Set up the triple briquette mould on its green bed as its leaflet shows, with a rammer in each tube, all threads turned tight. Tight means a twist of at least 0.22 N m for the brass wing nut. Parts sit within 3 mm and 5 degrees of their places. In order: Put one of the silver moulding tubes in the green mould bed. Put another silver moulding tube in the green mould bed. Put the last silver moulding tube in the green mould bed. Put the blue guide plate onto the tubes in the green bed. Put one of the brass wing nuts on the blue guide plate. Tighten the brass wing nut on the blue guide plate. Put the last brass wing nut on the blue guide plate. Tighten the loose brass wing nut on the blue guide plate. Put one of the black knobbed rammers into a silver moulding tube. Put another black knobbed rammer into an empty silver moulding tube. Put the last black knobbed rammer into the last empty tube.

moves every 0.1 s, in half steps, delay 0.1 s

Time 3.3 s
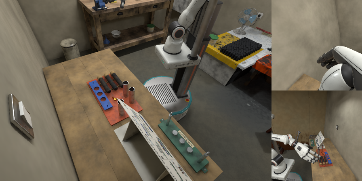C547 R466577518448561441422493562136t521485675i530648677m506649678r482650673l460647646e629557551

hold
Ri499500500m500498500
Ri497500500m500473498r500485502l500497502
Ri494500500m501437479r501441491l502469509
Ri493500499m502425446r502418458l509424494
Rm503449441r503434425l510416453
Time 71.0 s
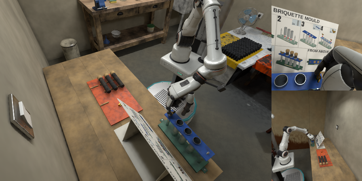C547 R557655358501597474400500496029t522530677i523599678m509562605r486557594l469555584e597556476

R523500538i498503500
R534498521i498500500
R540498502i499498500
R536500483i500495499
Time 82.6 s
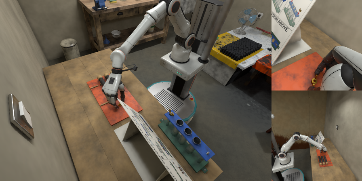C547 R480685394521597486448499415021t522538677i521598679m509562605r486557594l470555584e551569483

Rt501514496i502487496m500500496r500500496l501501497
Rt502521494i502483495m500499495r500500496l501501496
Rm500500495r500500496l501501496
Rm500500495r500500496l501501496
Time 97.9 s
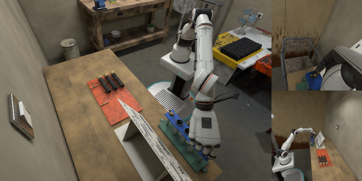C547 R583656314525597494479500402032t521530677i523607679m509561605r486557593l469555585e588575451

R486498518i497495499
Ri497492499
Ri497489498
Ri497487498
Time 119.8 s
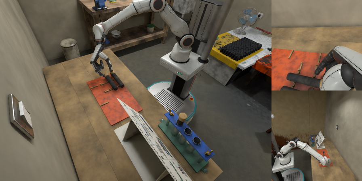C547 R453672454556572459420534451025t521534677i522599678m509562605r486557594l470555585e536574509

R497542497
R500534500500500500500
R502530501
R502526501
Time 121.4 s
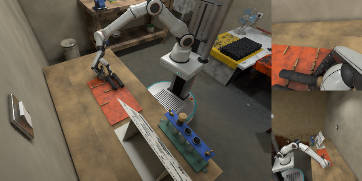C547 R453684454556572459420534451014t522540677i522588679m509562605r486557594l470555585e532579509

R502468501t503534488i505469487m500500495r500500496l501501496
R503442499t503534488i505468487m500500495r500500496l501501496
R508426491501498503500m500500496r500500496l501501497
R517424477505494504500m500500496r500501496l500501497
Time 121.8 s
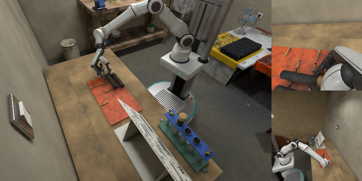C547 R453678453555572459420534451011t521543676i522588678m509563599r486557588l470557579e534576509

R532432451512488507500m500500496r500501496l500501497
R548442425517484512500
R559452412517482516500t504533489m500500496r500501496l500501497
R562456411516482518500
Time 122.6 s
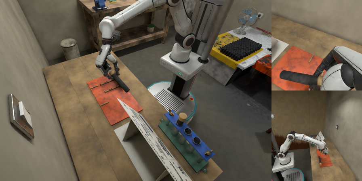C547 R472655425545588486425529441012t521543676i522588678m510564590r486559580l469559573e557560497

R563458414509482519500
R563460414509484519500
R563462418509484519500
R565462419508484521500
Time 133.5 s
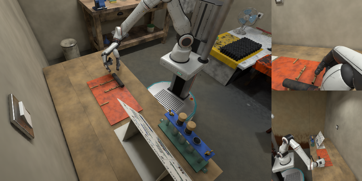C547 R464671462522575438416482448025t521534676i522599678m509562605r486558593l470555585e551562518

hold
hold
hold
hold
R503500497
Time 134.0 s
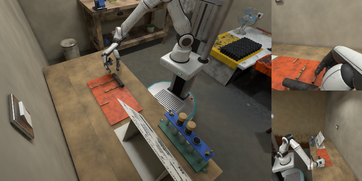C547 R465671462522576439416482448025t521534676i522599678m509562605r486558593l470555585e551562517

hold
R503498497
hold
hold
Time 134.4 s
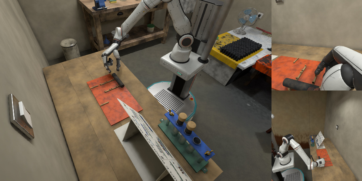C547 R465672461522576439416482448025t521534676i522599678m509562605r486558593l470555585e551562517

R500518500
R500536500
R500540500
R500534500499500502500
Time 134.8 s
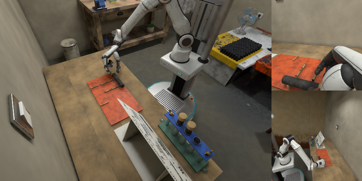C547 R465677461522576439416482448025t521534676i522599678m509562605r486558593l470555585e548563517

R502530501
R502526501
R502516501
hold
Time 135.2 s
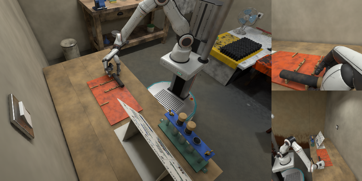C547 R464684461522576438417482448025t521534676i522599678m509562605r486558593l470555585e544567518

hold
Rt500502500i500499500
Rt500504500i500496500
Rt500504500
Rt500504500i499496500
Rt500503500i499496500
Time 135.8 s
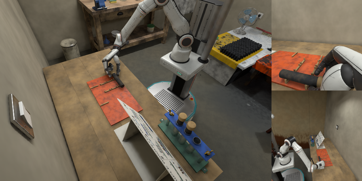C547 R464684461522576438416482448020t521538676i522596678m509562605r486558593l470555585e544567518

Rt500503500i500496500
Rt500503500i500495500
Rt500504500i500495500
Ri500495500
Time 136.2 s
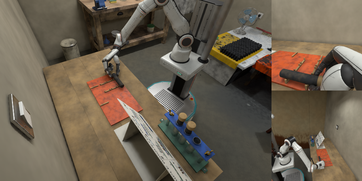C547 R464684461522576438416482448014t522541676i522592678m509562605r486558593l470555585e544567518

Rt500505499i501494499
Rt501517495i503482494m500500496r500500497l500501497
Rt503529490i505471489r500500496l501500496
Rt503532489i505469488m500500495r500500496l501501496
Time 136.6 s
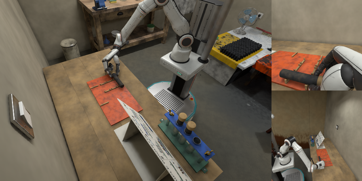C547 R464684461522576438416482448011t522543676i522589678m509562604r486558592l470556584e544567518

Rt503533489i505468488m500500495r500500496l501501496
Rr500501496l501501496
Rt503533488m500500496r500501496
Rm500500496r500501496l500501497
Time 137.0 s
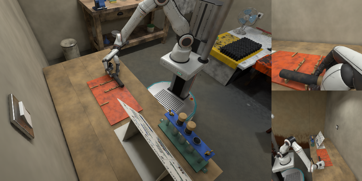C547 R464684461522576438416482448010t522544676i522589678m509562598r486558586l470557578e544567518

hold
Rm500500496r499501496l500501497
R502494501
R502470501m500501497r499502498l500501498
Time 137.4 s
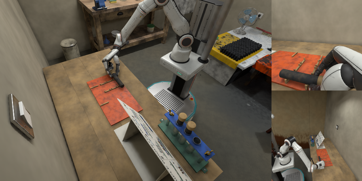C547 R464684461522576438416482448010t522544676i522589678m509562593r486559582l470558575e544567518

R503442499
R507426490502498501500m500502498r500502499l500501499
R516424474506494501500
R527432446514488502500
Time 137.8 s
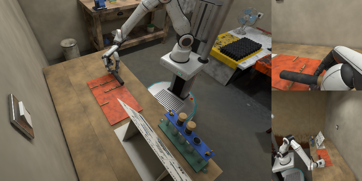C547 R465673460522576439417482448011t521544676i522589678m509564590r486561580l469559573e550562517

R538444423521484502500
R545452410522482505500
R549452406523482508500
R549454406522482509500
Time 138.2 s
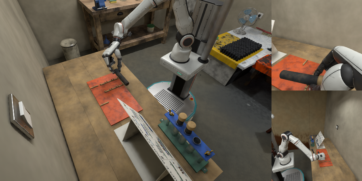C547 R472661445526584452423488437011t521544676i522589678m509564589r486561580l469560572e562555510

R548456408519484511500
R550456408518484510500
R550456408517484512500
R550460408514486513500
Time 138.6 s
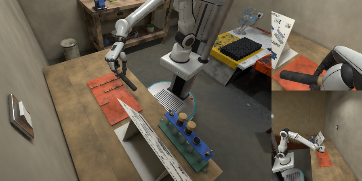C547 R483653426524592470432494427011t521544676i522589678m509564589r486561580l469560572e573552505

R549460410514486513500
R551462411512486512500
R554460410512486514500t505532488
R557462409511486516500
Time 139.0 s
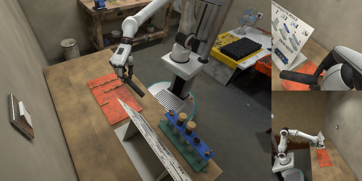C547 R494645406518597484441498419011t521544676i522589678m509564589r486561580l469560572e578551501

R556462411510486517500
R558466412508488517500
R559464414508488517500
R560464415507488518500
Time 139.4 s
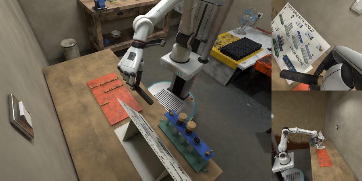C547 R505637386506600495450499414011t522544676i522589678m509564589r486561580l469560572e581551495

R560466415507488520500
R560468415505490519500
R560470415504490521500
R561470413503492523500
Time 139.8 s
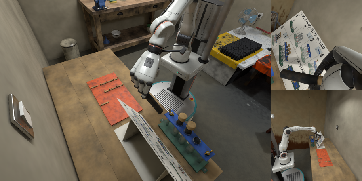C547 R518630367492600501457498410011t522544676i522589678m509564589r486561580l469560572e584553487

R563470414503494523500
R563472418503494523500
R565474419502494525500
R569474421504494526500
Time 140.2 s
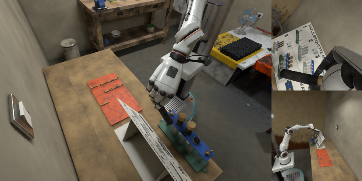C547 R530624348474597505463495407011t522544676i522589678m509564589r486561580l469560572e587557476

R575472426505492528500
R581474433507492529500
R591472441509492530500
R596476454512490529500
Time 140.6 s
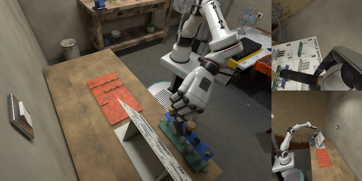C547 R546618331455589508468492405011t522544676i522589678m509564589r486561580l469560572e593565462

R600480465514490528500
R597498476516492524500
R586516487515494520500
R552536496510496511500
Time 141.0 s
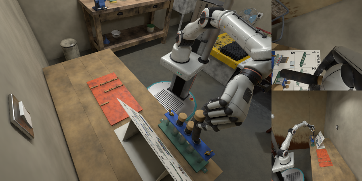C547 R566615322438577513476496403011t522544676i522589678m509564589r486561580l469560572e604575450

R516544503505498504500t503531489
R498530506
hold
hold
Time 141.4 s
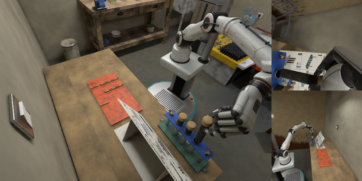C547 R573622322433573515477500403011t522544676i522589678m509564589r486561580l469560572e607578448

hold
hold
R498496506
R497496507
hold
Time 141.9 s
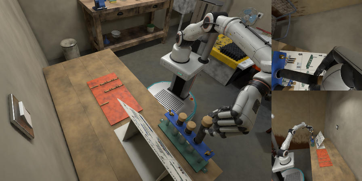C547 R573622322433573515478500403011t522544676i522589678m509564589r486561580l469560572e607578448

hold
hold
R504504506
R505510509499500497500
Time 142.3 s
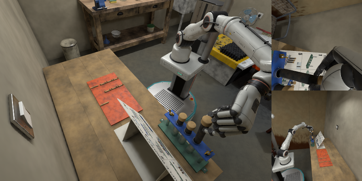C547 R572622322433573515478500403011t522544676i522589678m509564589r486561580l469560572e607577448

R503510508
R498504504
R498502504499500502500
R498502504500500504500
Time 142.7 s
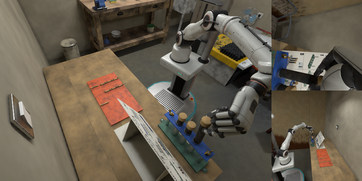C547 R573625323434574515478500403011t522544676i522589678m509564589r486561580l469560572e607576449

R506502502501500507500
R515504500502500510500
R518504499503500512500
R518506499502500512500
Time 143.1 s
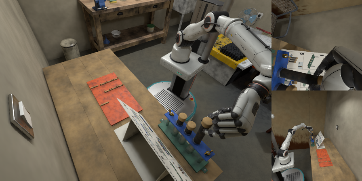C547 R575626322430569516478500403011t522544676i522589678m509564589r486561580l469560572e609578448

R511502500501500507500
hold
R498498504
hold
R500500504
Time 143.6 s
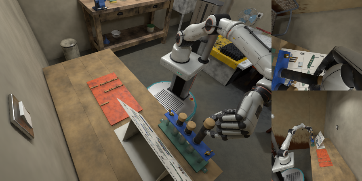C547 R576627322427566517478500403011t522544676i522589678m509564589r486561580l469560572e611580447

R503520503499500502500
R504544502500500504500
R504566502
R501574503
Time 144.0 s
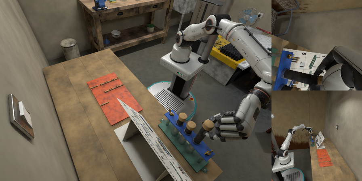C547 R576632322426565517477500403011t522544676i522589678m509564589r486561580l469560572e611580446

R501574503
R501568503
R501548503
R500530504
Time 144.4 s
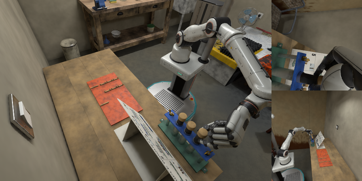C547 R577648322426564517477500403011t522544676i522589678m509564589r486561580l469560572e612583444

R500514504
hold
hold
hold
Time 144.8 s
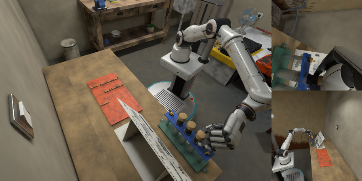C547 R577652322425564517478499403011t522544676i522589678m509564589r486561580l469560572e612584444

Rt501516496i503483495
R498498504t501500500i500499500
Rt500499500i500501500
Rt500499500i499502500
Rt500499500
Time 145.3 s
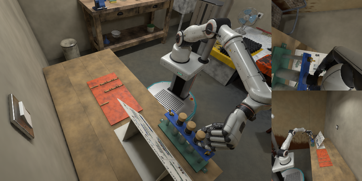C547 R577652322426565517478500403015t522542677i522592679m509564589r486561580l469560572e612584444

R501498503t500498500i500502500
Rt500494500i500506500m500497504r500497504l501497503
Rm500499505r500496505l500498503
R501496503i500503500m499499510r500498508l501498508
Rm499501507r500499506l501500505
